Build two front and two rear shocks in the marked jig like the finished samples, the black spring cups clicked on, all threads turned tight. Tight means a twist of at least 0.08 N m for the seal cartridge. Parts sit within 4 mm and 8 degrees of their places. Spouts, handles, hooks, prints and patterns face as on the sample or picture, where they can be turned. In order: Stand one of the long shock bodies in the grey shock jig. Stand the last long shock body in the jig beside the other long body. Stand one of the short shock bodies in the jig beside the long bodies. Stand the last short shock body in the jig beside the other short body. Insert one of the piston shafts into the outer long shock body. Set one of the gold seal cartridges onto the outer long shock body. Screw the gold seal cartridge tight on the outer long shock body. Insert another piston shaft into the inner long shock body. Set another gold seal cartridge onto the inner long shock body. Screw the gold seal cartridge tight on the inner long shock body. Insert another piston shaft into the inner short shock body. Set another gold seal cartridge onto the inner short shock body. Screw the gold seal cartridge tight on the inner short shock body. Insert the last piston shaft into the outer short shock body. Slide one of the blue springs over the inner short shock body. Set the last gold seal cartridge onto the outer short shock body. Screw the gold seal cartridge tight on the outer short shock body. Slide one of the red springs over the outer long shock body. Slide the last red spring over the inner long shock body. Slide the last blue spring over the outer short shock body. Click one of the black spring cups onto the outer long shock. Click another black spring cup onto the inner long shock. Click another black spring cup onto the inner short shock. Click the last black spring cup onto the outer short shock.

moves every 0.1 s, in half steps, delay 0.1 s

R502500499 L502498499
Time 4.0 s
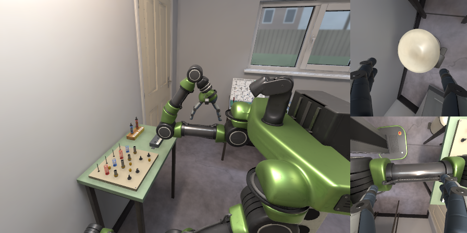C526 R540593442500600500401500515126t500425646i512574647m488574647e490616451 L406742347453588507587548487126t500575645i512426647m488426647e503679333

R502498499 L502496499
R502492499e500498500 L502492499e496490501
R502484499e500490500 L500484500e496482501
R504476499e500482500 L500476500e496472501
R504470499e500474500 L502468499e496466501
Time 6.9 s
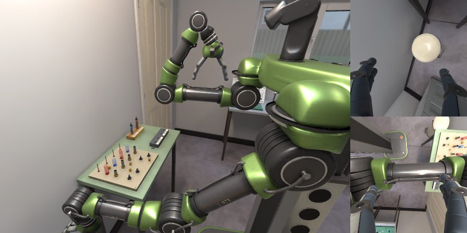C526 R540539442500600500401500515126t500425646i512574647m488574647e489563451 L406688347453588507587548487126t500575645i512426647m488426647e503628333

R502448499e500454500 L502446499e496446501
R502448499e500454500 L502446499e496446501
R502450499e500456500 L502450499e496446501
R504452499e499458498 L502452499e496446501
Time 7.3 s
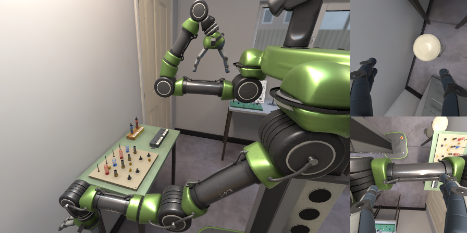C526 R540530442500600500401500515126t500425646i512574647m488574647e489554451 L406679347453588507587548487126t500575645i512426647m488426647e503619333

R504450499e500456500 L502448499e496446501
R504452499e500456500 L504450499e496446501
R502450499e500454500 L504448499e496446501
R502450499e500454500 L504448499e496446501
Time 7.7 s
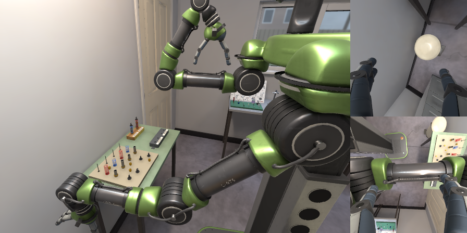C526 R540523442500600500401500515126t500425646i512574647m488574647e489545451 L406672347453588507587548487126t500575645i512426647m488426647e503611333

R502448499e500454500 L502448499e496446501
R504450499e500454500 L502448499e496446501
R504448499e500454500 L502448499e496446501
R504448499e500454500 L502446499e496446501
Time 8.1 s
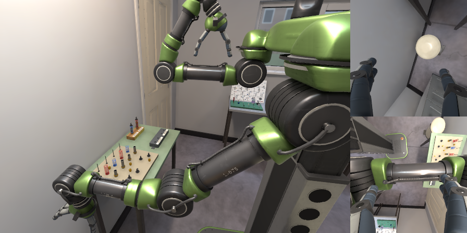C526 R540513442500600500401500515126t500425646i512574647m488574647e489537451 L406662347453588507587548487126t500575645i512426647m488426647e503602333

R504448499e500454500 L502448499e496446501
R504450499e500456500 L502448499e496446501
R502452499e500458500 L502450499e496446501
R502450499e500456500 L502450499e496446501
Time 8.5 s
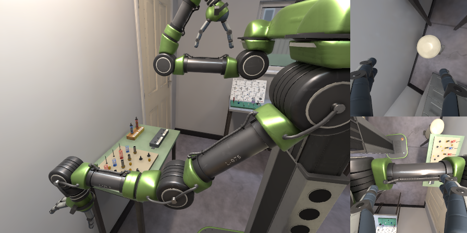C526 R540504442500600500401500515126t500425646i512574647m488574647e489528451 L406653347453588507587548487126t500575645i512426647m488426647e503593333

R502452499e500458500 L502452499e496446501
R504456499e500462500 L502456499e496446501
R504464499e502470499 L502462499e494446502
R504472499e500478500 L504470501e494456502
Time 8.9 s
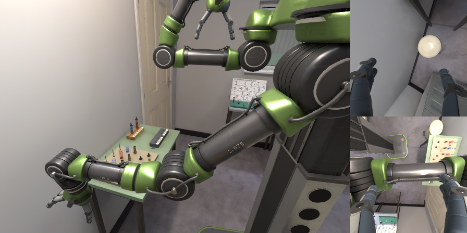C526 R540496442500600500401500515126t500425646i512574647m488574647e489520451 L406645347453588507587548487126t500575645i512426647m488426647e503585333

R504480499 L504478501e496468501
hold
R502494499 L502492499
hold
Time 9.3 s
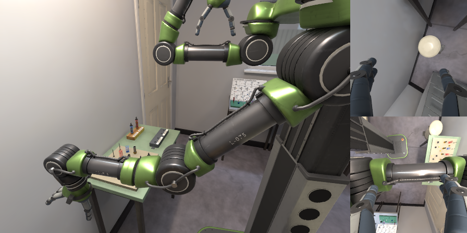C526 R540494442500600500401500515126t500425646i512574647m488574647e490516451 L406642348453588507587548487126t500575645i512426647m488426647e503579333

hold
hold
hold
R504492501 L502492499
R504478501e500484500 L502478499e496478501
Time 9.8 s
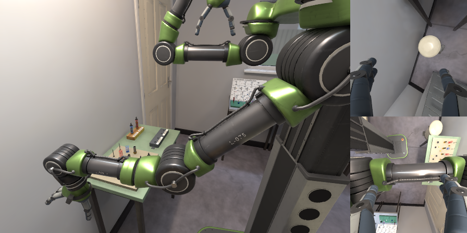C526 R540493442500600500401500515126t500425646i512574647m488574647e490516451 L406642347453588507587548487126t500575645i512426647m488426647e503579333

R504460499e500464500 L502458499e496460501
R504442499e499448498 L502440499e496446501
R504438499e499444498 L504438499e496444501
R504442499e500448500 L504442499e496444501
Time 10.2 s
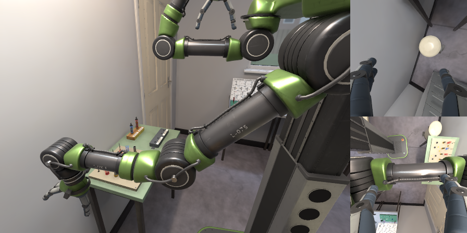C526 R540488442500600500401500515126t500425646i512574647m488574647e490510451 L406636348453588507587548487126t500575645i512426647m488426647e503575333

R504448499e500454500 L504446499e496444501
R502450499e500456500 L502450499e494444502
R502460499e500464500 L502458499e494444502
R502474499e502480499 L502474499e494456502
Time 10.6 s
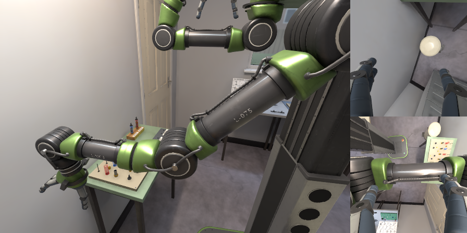C526 R540477442500600500401500515126t500425646i512574647m488574647e489500451 L406626347453588507587548487126t500575645i512426647m488426647e503566333

hold
hold
hold
R504498499 L503498497501502502500t500497500i500504500m500504500
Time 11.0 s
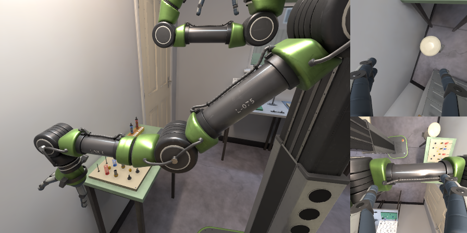C526 R540475442500600500401500515126t500425646i512574647m488574647e490497451 L406624347453588507587548487126t500575645i512426647m488426647e503561333

L504498493501506502500t500488500i500512500m500512500
L504502486499514504500t500488500i500512500m500512500
L507506479500522506500t500489500i500511500m500511500
L510512470498532509500t500489500i500511500m500511500
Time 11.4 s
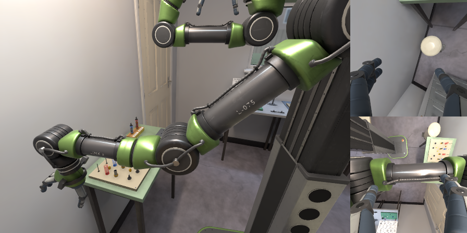C526 R540475442500600500401500515126t500425646i512574647m488574647e490497451 L406624347452587509586549484112t500566646i512436647m488436647e504562332

L512512463499538511500t500489500i500511500m500511500
L517514458497542511500t500489500i500511500m500511500
L521514457494544510500t500489500i500511500m500511500
L525514456493544510500t500489500i500511500m500511500
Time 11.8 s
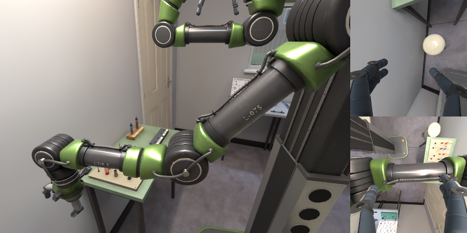C526 R540475442500600500401500515126t500425646i512574647m488574647e490497451 L407626341450585518578553466087t500553646i512449647m488449647e508566329

L529514456492544509500t500489500i500511500m500511500
L533514455491544507500t500489500i500512500m500512500
L537514456489544505500t500489500i500512500m500512500
L539514454489544505500t500488500i500512500m500512500
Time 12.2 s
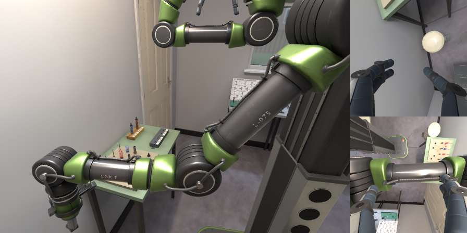C526 R540475442500600500401500515126t500425646i512574647m488574647e490497451 L413629333453583529561555442058t500538646i512463647m488463647e514570325

L543516454488544503500t500488500i500512500m500512500
L545514452486542502500t500487500i500513500m500513500
L548514451486542502500t500495499i500504499m500504499
L550514450484542501500t500483494i500513496m500513496
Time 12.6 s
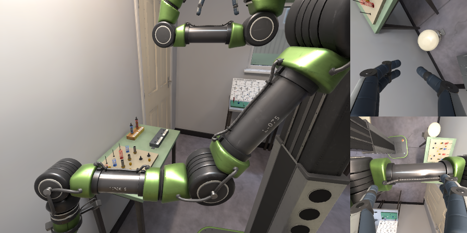C526 R540475442500600500401500515126t500425646i512574647m488574647e490497451 L420632325460585535542551425029t500524646i512477647m488477647e521574322

L554514449483542499500t500496499i500503499m500503499
L556512449483542499500t500485495i500512497m500512497
L558512446482542497500t500503503i500499502m500499502
L559512446482542495500t500494498i500505499m500505499
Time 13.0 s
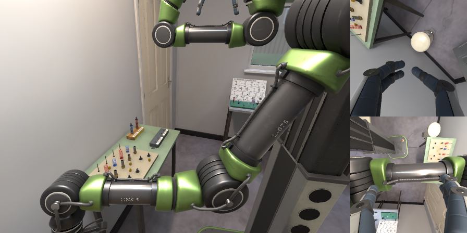C526 R540475442500600500401500515126t500425646i512574647m488574647e490497451 L429635316469588535521543412009t500512642i512486645m488486645e528578320

L561510445479542493500t500506503i500496502m500496502
L565510444479540491500
L565508444479540491500
L565506442479538491500t500503501
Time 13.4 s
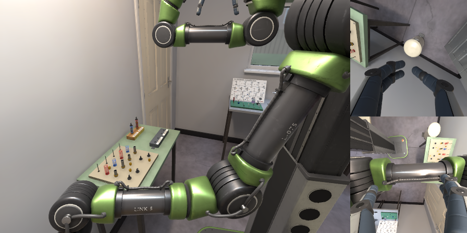C526 R540475442500600500401500515126t500425646i512574647m488574647e490497451 L440637306482593531499531405015t500516645i512484646m488484646e535580319

L567504442478538490500
L569502441478538488500
L567500442477536486500
L560500448480532487500
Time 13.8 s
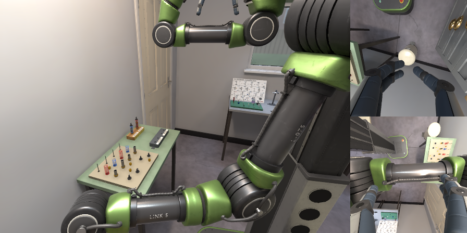C526 R540475442500600500401500515126t500425646i512574647m488574647e490497451 L452638295494598521478520404018t500518645i512483646m488483646e543583319

L548498457483526490500
L535498469487518491500
L524496481490512494500
L514498490
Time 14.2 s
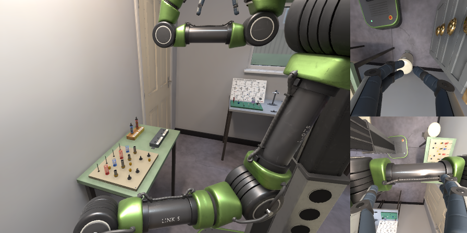C526 R540475442500600500401500515126t500425646i512574647m488574647e490497451 L460638288503599512465512407018t500518645i512483646m488483646e548584319

hold
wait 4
L504498501
hold
hold
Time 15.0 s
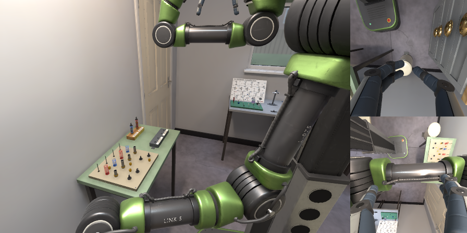C526 R540475442500600500401500515126t500425646i512574647m488574647e490497451 L461638287504599510464511407018t500518645i512483646m488483646e549584319

hold
hold
B502497494
B505491483
B509484471
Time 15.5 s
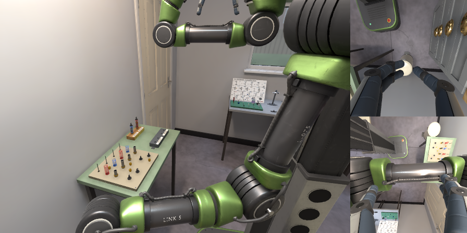C526 R541475442500600500401500516126t500425646i512574647m488574647e490497452 L460638289504599511463511408018t500518645i512483646m488483646e549584320

B513477460
B516471450
B518466441
B519462433
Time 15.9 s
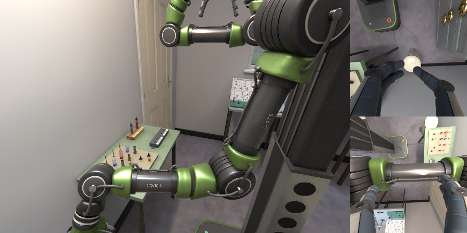C526 R546475460500600500404500529126t500425646i512574647m488574647e496498474 L446638319505599510451511413018t500518645i512483646m488483646e539584335

B521458428
B522456424
L506496498 B522456422
B521456421
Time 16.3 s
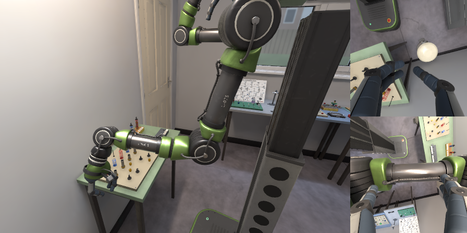C526 R557475485500600500411500546126t500425646i512574647m488574647e513497510 L432638364507599509436511424018t500518645i512483646m488483646e527584367

B521456424
B521458428
B520462433
B517467440
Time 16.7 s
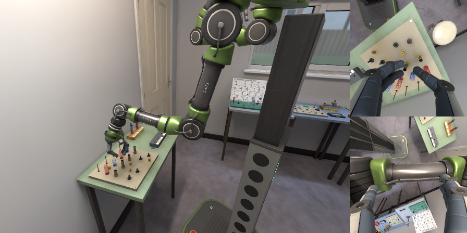C526 R581475514500600499426500567126t500425646i512574647m488574647e540497545 L429638428509599506419511443018t500518645i512483646m488483646e521584402

B515472449
B512478459
B509484471
B505490483
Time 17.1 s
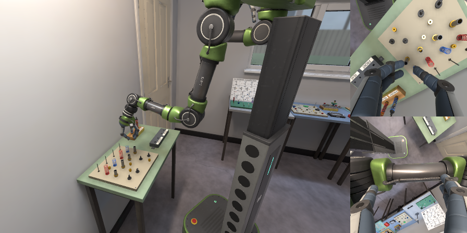C526 R597475527500600499436500577126t500425646i512574647m488574647e563497565 L435638463510599505411511455018t500518645i512483646m488483646e521584427

hold
hold
hold
hold
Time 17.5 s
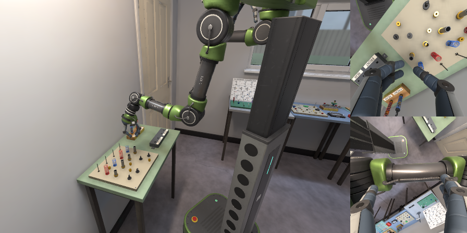C526 R599475528500600499437500578126t500425646i512574647m488574647e567497568 L436638468510599505411511457018t500518645i512483646m488483646e522584431

hold
hold
hold
hold
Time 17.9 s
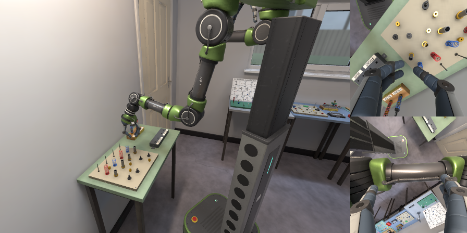C526 R598475527500600500437500578126t500425646i512574647m488574647e568497568 L435638467510599505411511457018t500518645i512483646m488483646e522584431

L501498498
hold
hold
hold
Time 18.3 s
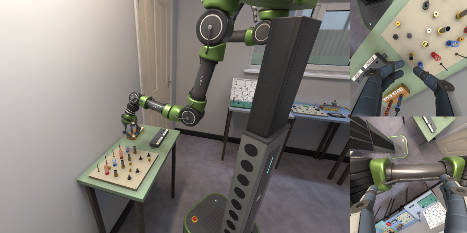C526 R599475527500600500437500578126t500425646i512574647m488574647e568497568 L435638467510599505411511457018t500518645i512483646m488483646e522584431

hold
hold
hold
hold
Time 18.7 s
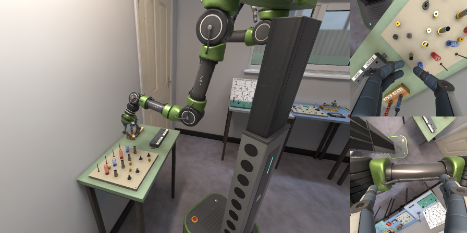C526 R599475527500600500437500578126t500425646i512574647m488574647e568497568 L435638467510599505411511457018t500518645i512483646m488483646e522584431

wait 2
L502506499
L500518500
L499538502
L497560503500502500500
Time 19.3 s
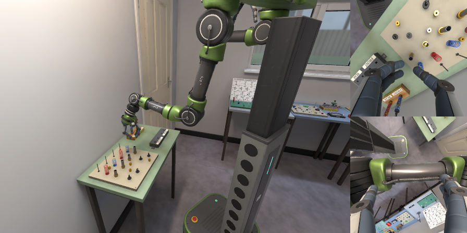C526 R599475527500600500437500578126t500425646i512574647m488574647e568497568 L435640468510599505411511457018t500518645i512483646m488483646e522584431

L497570505
L499568502
L501554502501502502500
L500538500
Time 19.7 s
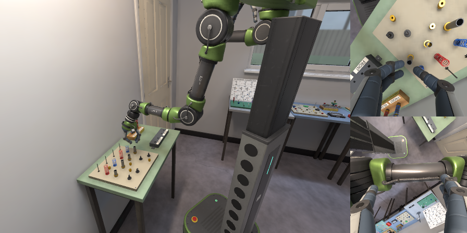C526 R599475527500600500437500578126t500425646i512574647m488574647e568497568 L434652468510599505410511457018t500518645i512483646m488483646e520584432

L502520499
hold
L501500498500500500500
hold
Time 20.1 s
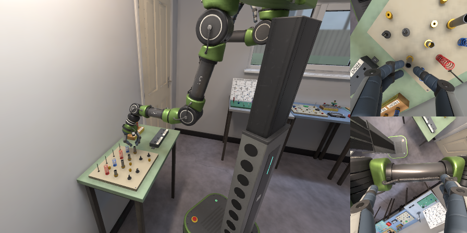C526 R599475527500600500437500578126t500425646i512574647m488574647e568497568 L434655468510599505410511458018t500518645i512483646m488483646e520584432

hold
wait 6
L502506499
L502518501
L502530501
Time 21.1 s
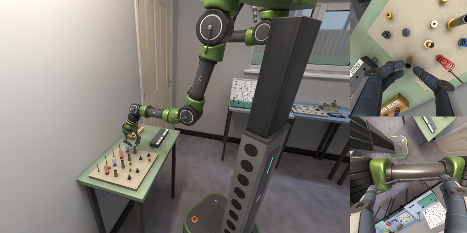C526 R599475527500600500437500578126t500425646i512574647m488574647e568497568 L434656468510599505410511458018t500518645i512483646m488483646e520584433

L502538499
L502534499t500495500i500505500m500505500
L501522498
L502510499t500495500i500505500m500505500
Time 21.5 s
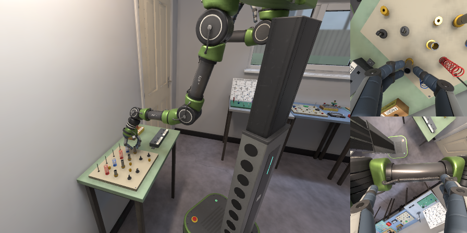C526 R599475527500600500437500578126t500425646i512574647m488574647e568497568 L434662469510599504410511458014t500516645i512485647m488485647e519583433

Lt500495500i500505500m500505500
Lt500495500i500505500m500505500
Lt500499499i500501499m500501499
Lt500496498i500503498m500503498
Lt500493496i500505497m500505497
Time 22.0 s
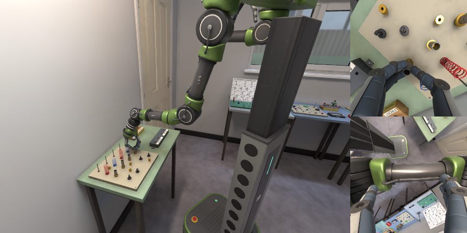C526 R599475527500600500437500578126t500425646i512574647m488574647e568497568 L434663469510599505410511458007t500512646i512489647m488489647e518583433

L501492498t500492497i500506498m500506498
L501478498t500492497
L501456498t500493497i500506498
L502430499m500506498
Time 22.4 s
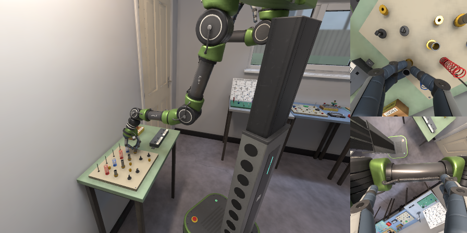C526 R598475527500600500437500578126t500425646i512574647m488574647e568497568 L434662469510599505410511458005t500511645i512489646m488489646e519583433

L511422518
L531434551
L551458583
L562476603499498498500
